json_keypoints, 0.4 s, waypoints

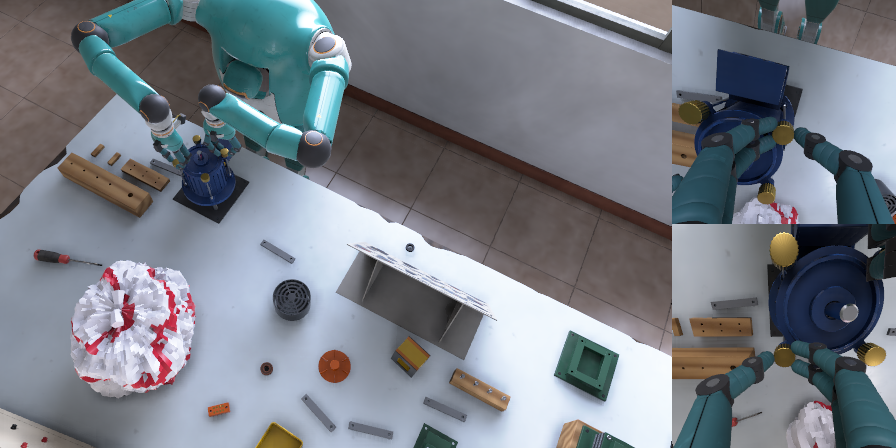R 444 -52 206, 0 0 -100, -5 100 0, 18, tips 0 -19 146, 12 16 147, -12 15 146. L 343 50 204, 0 -2 -100, -18 98 -2, 18, tips 0 19 145, 12 -15 146, -12 -16 147. Base. Camera 1022 740 1529, -42 -19 -89, -48 88 4
{"right": {"points": [444.4, -51.9, 325.7, 445.3, -71.1, 205.8, 443.5, -33.3, 205.7], "thumb": [0.0, -19.4, 145.7], "index": [11.5, 15.7, 146.6], "middle": [-11.5, 15.4, 146.3]}, "left": {"points": [343.2, 51.9, 323.8, 339.4, 68.2, 203.5, 346.4, 31.1, 204.2], "thumb": [0.0, 19.2, 145.5], "index": [11.5, -15.4, 146.4], "middle": [-11.5, -15.9, 147.1]}, "base": [0.0, 0.0, 0.000]}

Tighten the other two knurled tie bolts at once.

{"right": {"points": [445.0, -52.1, 326.1, 455.0, -72.2, 206.1, 433.1, -33.0, 206.1], "thumb": [0.0, -22.4, 145.7], "index": [11.5, 19.7, 146.6], "middle": [-11.5, 19.4, 146.3]}, "left": {"points": [343.4, 52.4, 323.6, 329.4, 68.1, 203.3, 356.7, 31.8, 204.0], "thumb": [0.0, 23.0, 145.4], "index": [11.5, -19.1, 146.4], "middle": [-11.5, -19.9, 146.1]}, "base": [0.1, 0.1, 0.000]}
